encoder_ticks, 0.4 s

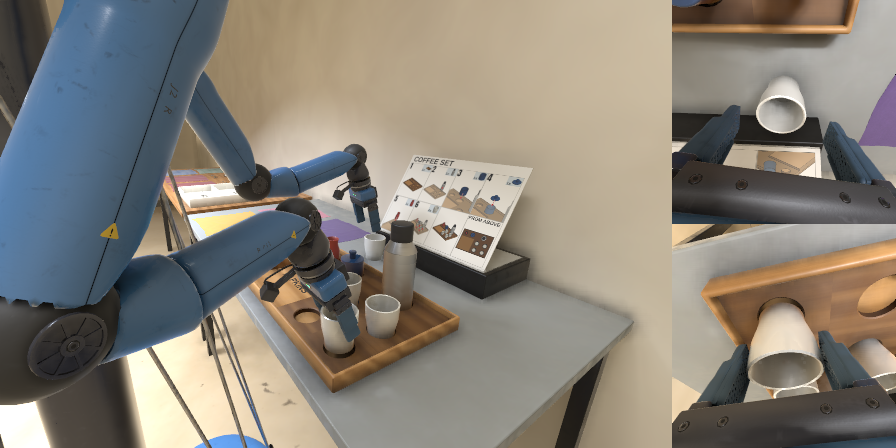R joints -30 -37 132 -11 -76 31, 279 -151 881, 37 0 -93, 0 100 0, 75. L joints -1 23 84 2 -92 -9, 625 197 928, 25 -5 -97, 17 98 0, 94. Torso joints 746. Base. Camera -14 -579 1233, 53 80 -30, 84 -55 2
1710,1630,3547,1920,1182,2398,75,2037,2304,3003,2075,1005,1949,94,746,0,0,2048

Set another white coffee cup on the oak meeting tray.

1710,1631,3522,1919,1207,2403,69,2037,2304,3003,2075,1005,1949,94,747,0,0,2048
